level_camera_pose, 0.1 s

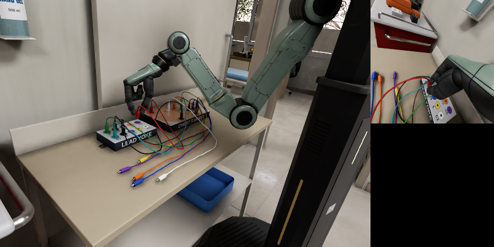R -138 275 715, 0 99 -12, -99 -2 -16, 0, tips 18 43 149, 22 69 150, 8 54 75, -13 52 67. Base. Camera 424, 4 40 92, 100 -9 0
R465569429500599488401498484000t500500500i500500500m500500500r500500500 B500500500

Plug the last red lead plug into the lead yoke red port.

R463569436496597478400498508000t503511497i502489497m500500501
